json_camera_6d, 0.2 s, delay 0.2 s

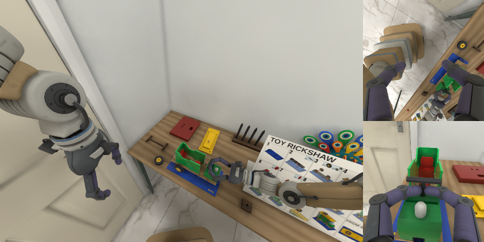R 129 209 575, -89 -14 44, 43 -59 68, 4, tips 0 -11 130, 0 9 130. L -182 142 318, 1 75 66, -4 -66 75, 65, tips 0 42 146, 0 -40 147. Base. Head -7 41. Camera 1413, 0 -75 -66
{"right": {"position": [0.129, 0.209, 0.575], "rotation": [-0.161, -0.795, -0.585, 0.435, -0.589, 0.681], "gripper": 0.004, "thumb": [0.000, -0.011, 0.130], "index": [0.000, 0.009, 0.130]}, "left": {"position": [-0.182, 0.142, 0.318], "rotation": [-0.999, 0.033, -0.026, -0.041, -0.661, 0.749], "gripper": 0.065, "thumb": [0.000, 0.042, 0.146], "index": [0.000, -0.040, 0.147]}, "base": [0.000, 0.000, 0.000], "head": [-0.125, 0.715]}

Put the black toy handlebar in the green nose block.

{"right": {"position": [0.128, 0.214, 0.578], "rotation": [-0.160, -0.796, -0.584, 0.436, -0.588, 0.681], "gripper": 0.000, "thumb": [0.000, -0.008, 0.128], "index": [0.000, 0.005, 0.128]}, "left": {"position": [-0.182, 0.142, 0.318], "rotation": [-0.999, 0.034, -0.026, -0.041, -0.662, 0.749], "gripper": 0.066, "thumb": [0.000, 0.042, 0.146], "index": [0.000, -0.041, 0.147]}, "base": [0.000, 0.000, 0.000], "head": [-0.127, 0.716]}
